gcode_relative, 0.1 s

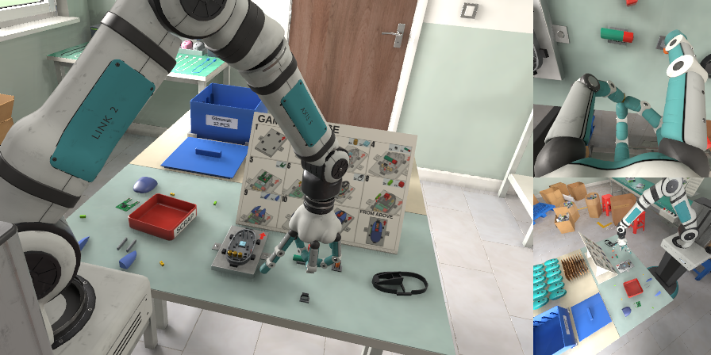R 444 -326 63, 0 0 -100, -72 -69 1, 5, tips 0 -10 132, 89 -29 145, 7 8 132, -7 9 132, -95 -31 143. Base. Camera -242 -345 659, 85 16 -50, 22 -97 7

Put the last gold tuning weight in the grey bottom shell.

G91 G1 X5.1 Y28.0 Z-0.5 A-0.2 B0.0 C-4.6 S0.0
